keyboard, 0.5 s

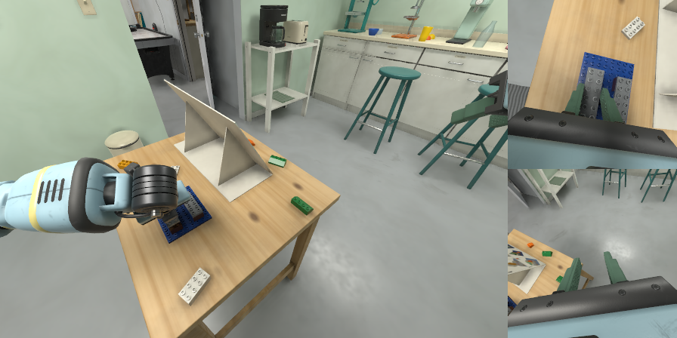R 358 140 277, 17 68 71, 97 0 -23, 42. L -238 423 308, -33 85 42, 78 -1 62, 31. Base. Camera 479, 0 67 74, 100 0 0

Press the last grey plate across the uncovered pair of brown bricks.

L> d1 f7 x10
